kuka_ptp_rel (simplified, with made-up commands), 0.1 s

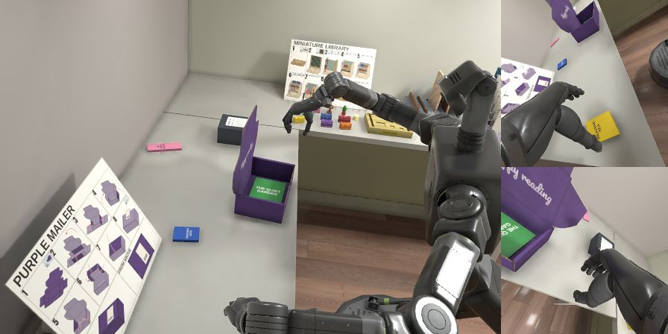R joints 78 56 -50 108 61 -85 38, 551 -274 918, 0 0 -100, 100 9 0, 43, tips 15 18 125, 21 76 125, 4 76 125, -13 77 121, -27 79 109. L joints 69 75 -42 56 110 -94 -78, 461 572 866, 0 -1 -100, -51 86 -1, 96, tips 15 13 123, 21 -105 124, 4 -107 125, -12 -108 121, -28 -104 103. Torso joints 179. Base. Camera 367 1104 1658, 20 -81 -56, -95 -30 9

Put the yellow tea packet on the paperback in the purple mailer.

R: GRIP(42.5)
L: PTP_REL {A1 -0.89, A2 -0.40, A3 0.07, A4 -1.31, A5 0.01, A6 0.32, A7 -1.71}
